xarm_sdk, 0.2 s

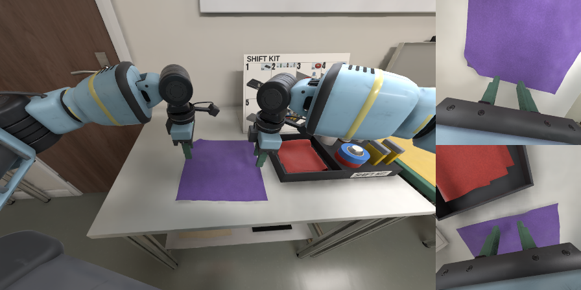R 553 -30 49, 1 1 -100, -98 -19 -1, 36. L 524 189 58, 2 0 -100, -96 -28 -2, 36. Base. Head 14 43. Camera 226 20 388, 71 18 -68, 24 -97 0
right.set_servo_cartesian([553.3, -29.9, 48.6, -179.5, 0.3, -79.1])
right.set_gripper_position(278)
left.set_servo_cartesian([524.0, 189.0, 58.1, -179.0, -0.2, -73.9])
left.set_gripper_position(277)
base.move(0.0, 0.0, 0.0)
head.move(14.0, 43.0)

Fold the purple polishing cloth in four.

right.set_servo_cartesian([550.8, -30.2, 45.4, -180.0, -0.1, -79.2])
left.set_servo_cartesian([512.3, 187.1, 47.1, -180.0, 0.3, -78.4])
